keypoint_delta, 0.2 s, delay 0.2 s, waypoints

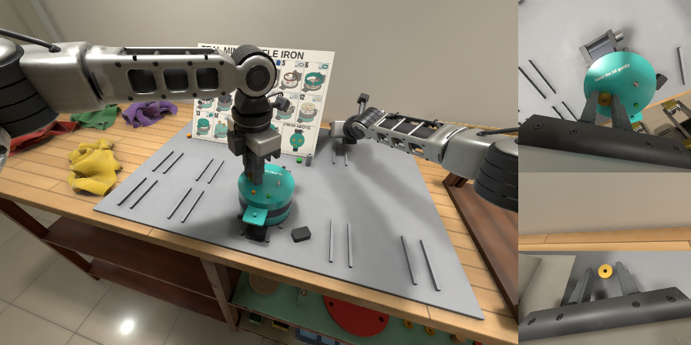R 277 379 625, 1 62 79, 100 0 -2, 40. L -12 300 325, -1 100 0, 56 0 -83, 23. Base. Head 1 42. Camera 405, 0 67 74, 100 0 0

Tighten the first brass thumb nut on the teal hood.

R499499500502501500502501499 L500500501526500519475500480 B500500500
